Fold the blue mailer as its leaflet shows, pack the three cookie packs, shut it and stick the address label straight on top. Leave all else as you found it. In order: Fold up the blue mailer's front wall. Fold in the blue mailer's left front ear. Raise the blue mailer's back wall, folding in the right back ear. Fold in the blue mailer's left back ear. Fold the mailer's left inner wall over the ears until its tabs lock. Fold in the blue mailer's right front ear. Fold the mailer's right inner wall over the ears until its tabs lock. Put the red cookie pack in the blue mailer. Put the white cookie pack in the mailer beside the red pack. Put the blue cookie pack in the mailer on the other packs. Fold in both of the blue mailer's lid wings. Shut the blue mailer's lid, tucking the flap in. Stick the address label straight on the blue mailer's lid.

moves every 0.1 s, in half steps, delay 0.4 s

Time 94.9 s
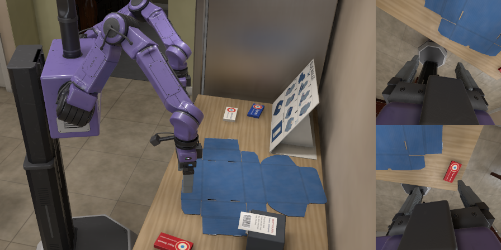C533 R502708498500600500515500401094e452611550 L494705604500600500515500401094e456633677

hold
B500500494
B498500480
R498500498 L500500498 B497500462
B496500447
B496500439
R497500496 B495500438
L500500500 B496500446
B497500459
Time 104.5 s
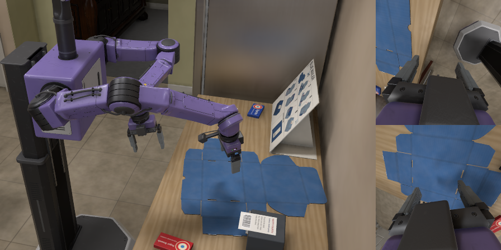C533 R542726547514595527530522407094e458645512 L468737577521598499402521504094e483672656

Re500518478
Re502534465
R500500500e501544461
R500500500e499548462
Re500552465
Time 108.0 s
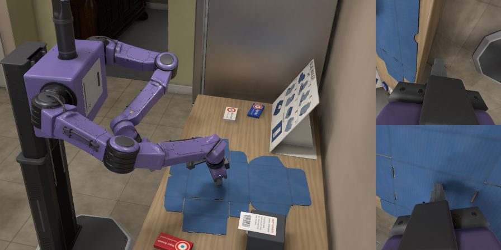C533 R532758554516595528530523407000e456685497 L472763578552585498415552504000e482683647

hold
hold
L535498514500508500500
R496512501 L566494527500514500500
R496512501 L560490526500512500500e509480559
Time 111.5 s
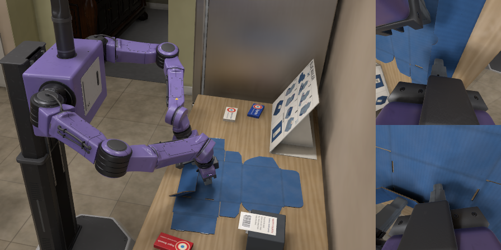C533 R524758554516595528530523407000e452684491 L512753578534594496407534511000e483678659

L512520500502498510500
L512520500501500508500
L512520500501500506500
hold
hold
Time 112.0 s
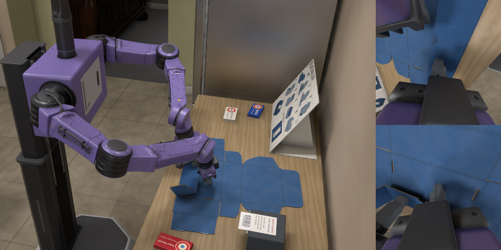C533 R524758554515595528530523407000e452684491 L513755578530595496405530511000e483679659

hold
L506506501e500506502
L498490502502498498500e501494506
R500510500 L487468505e502480510
L470448505500500500500e501470516
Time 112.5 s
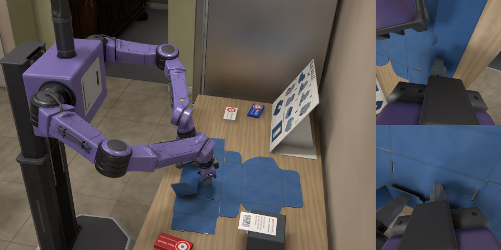C533 R524758554516595528530523407000e452684491 L513755578527596496404527511000e483679658

R500508500 L460444505501500508500
L456446504501500516500
L451446501500500522500
L449446499496500525500
L461462499
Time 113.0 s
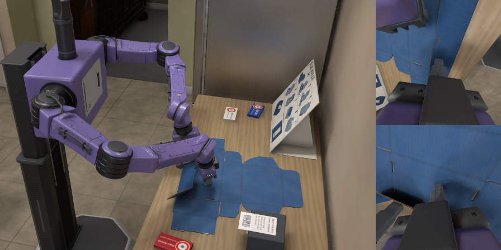C533 R524758554515595529529523407000e452685491 L509748578527596497404527511000e483676660

L482484499498500509500e499498506
Le500506500
hold
hold
L464496523503500504540
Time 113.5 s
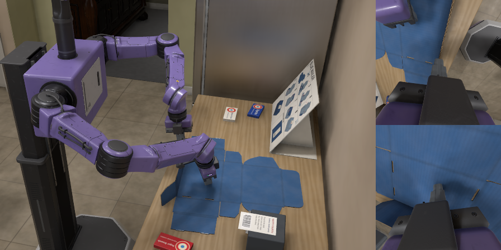C533 R524758554515595528529523407000e452684491 L499737579513599495402514511000e483668663

L427494548503500506540e493486548
L408504566503502506540e489492563
L415522569503502506530e488504557
L431550568503502508500e487516553
L451572566505500507500e489536551
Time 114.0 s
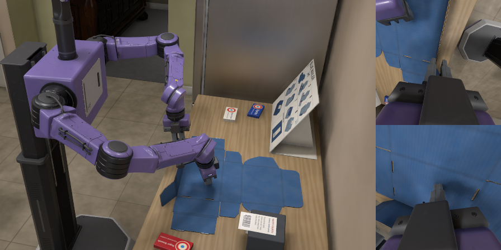C533 R524758554514595529529524407000e452685491 L495736581511599496401512511030e482668665

L480594559505500507500
L507600550503502508500
L536570552
L556532559e477520551
L572506550498500498500e478508547
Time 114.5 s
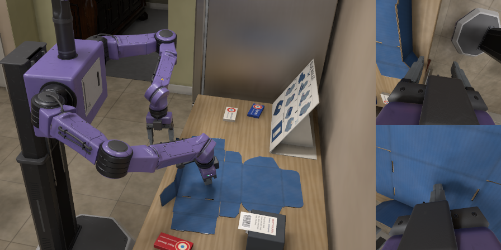C533 R524758554515595529530523407000e452684491 L478746597507600498401507512070e480670678

L581500530494500499500e485508529
L584498501490500500500e495510507
L577498478486500501500
L565498455484500501500
L548498440486500501500
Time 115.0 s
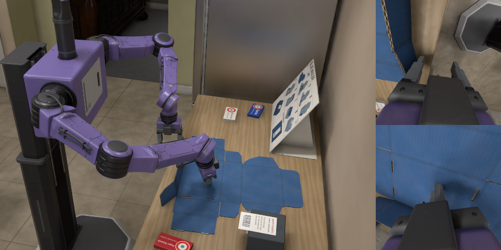C533 R524758554515595528529523407000e452684491 L489757609505600498401505513070e475678688

L528500434496500499500
L512500433506500497500e526502430
L497502438511500496500e523502427
L487502439513498495500
L483502430513498495500
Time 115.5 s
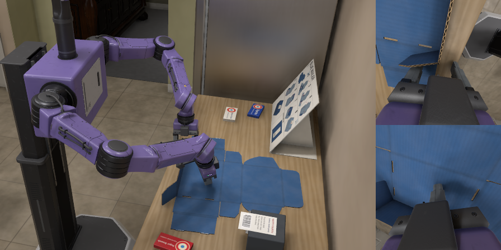C533 R524758554515595528529523407000e452684491 L504757601504599488401505513070e477680686

L481500420510500498500e514496408
L489500439506500499500e506500436
L495500470
hold
hold
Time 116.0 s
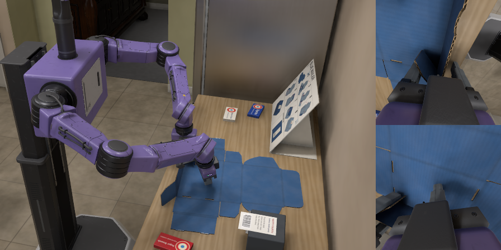C533 R524758554515595528529523407000e452684491 L503757585506600498401507513070e482679668

hold
hold
L502502500
hold
hold
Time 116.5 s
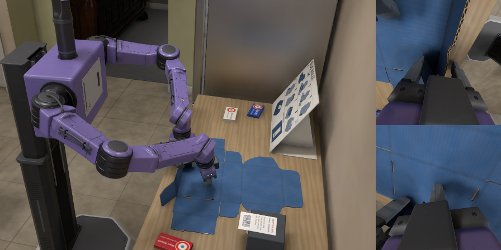C533 R524758554515595529529523407000e452684491 L501757579507600499401507513070e483679659

L502502500
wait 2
R498484500500500500540 L500500500500500500460
R501460496502502502540 L500500500500500500460
R512432477513508506540 L500500500500500500460
R522420455525514514540 L500500500500500500465
R530416440532518517540 L500500500
R533416437534520518540e485494483
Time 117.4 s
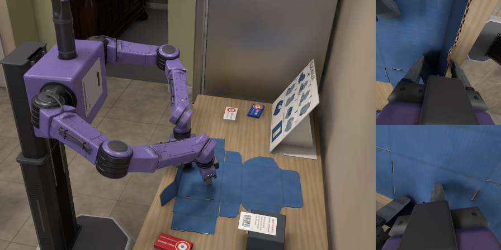C533 R524758554514595528529523407000e452684490 L501757579507600499401507513066e483679659

R533416439534520518540
R531422435534520518540 L500498502
R516448422534518518540 L495490507498502502500
R501478404534518518515 L490480512497502507500
R489500394534520518500 L483468519494504509500
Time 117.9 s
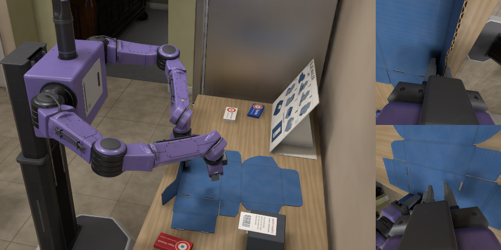C533 R529740544510589544516542411040e448679486 L502757579507600499401507513015e483679659

R488508401534520518500e484530489 L478458524492504512500
R493530452534520518500 L473450531490504514500
R500554512532518519500 L474448533491504516500e491490552
R505568560523512512500 L475454531490504514500
R508566576 L480464524494504511500
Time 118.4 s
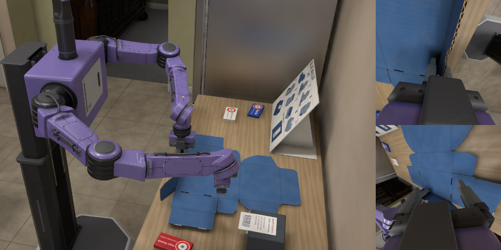C533 R532729524506575566495567426094e445680483 L500754581504600497401504514015e483678663

R507554570 L488478514
R504540554 L495490505499502504500
R501524530 L498498500
R500510512
hold
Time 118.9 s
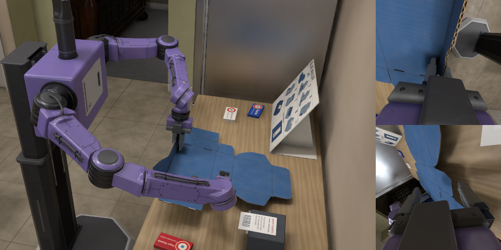C533 R532741526507559580478579443094e446689486 L495743588493599490402495518015e481675675

hold
hold
hold
hold
hold
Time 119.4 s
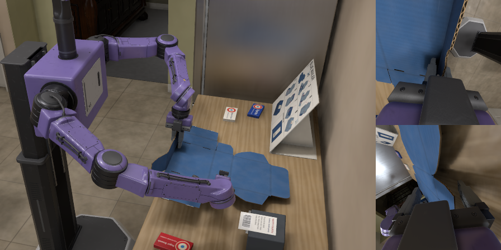C533 R533746533508560580479579443094e448691488 L494742589491599490402494519015e480674676

hold
R503494506500500500460
R506490511500500498460
R504492511501496486460 L500506500500500500500
R499496508503488473460 L502512500502500498500
R492500503505478471460 L502518498504502497500
R490502502505468473484e507516517 L504518497504502497500
R486506503502462475500e515520528 L504518499506502497500
R484508503498460476500e515512528 L506516501
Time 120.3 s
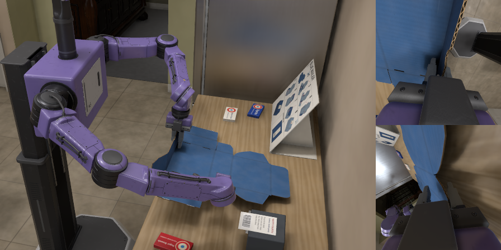C533 R534745535509559580481580443043e448691488 L494742589492599489402494518015e480674676

R480508502494460477500 L506516501504500497500
R478510500489460476500 L506518499504500497500
R478512500483462475500 L506518499503500495500
R478516500479462475500 L506516497503500495500
R477518498475464476500 L508516499503498495500
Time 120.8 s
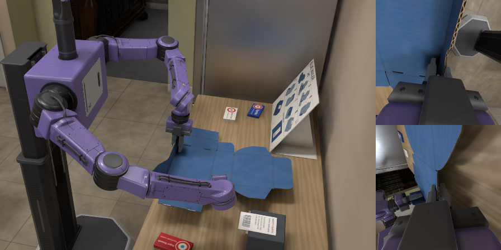C533 R532746535503556583512582444010e448694491 L494746589493600493402495518015e481676673

R477520498473464476500 L508516499503498495500
R477522496471468477500 L508516499503498495500
R479524494467472478500 L508516499503498495500
R479526494463478478500 L508516499503498495500e501512492
R479526494460486479500 L506516499505498495500
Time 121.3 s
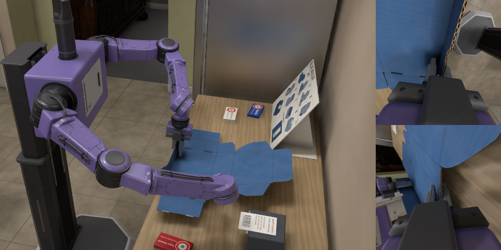C533 R528748534494566575543570442014e450693491 L495751588495600496402496519015e482677671

R479524494456494480500e476484470 L506514501
R479518494456500482500 L504510501
R482512499461512487500 L502504500504502497500
R483508505468522490500
R486504511476532490500 L500498500502502498500
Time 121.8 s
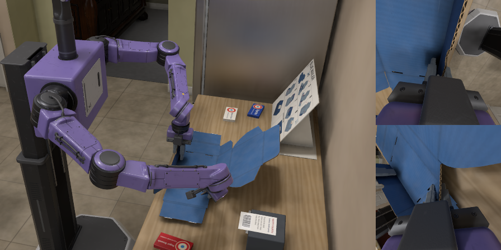C533 R523754534495583556563546437012e446690486 L496756588498600498402498518015e482679668

R486502513482536489500
R488502514484538489500e488492488
R488502514486538488500e495496495
R491504516488538488500
R491504516488540490500
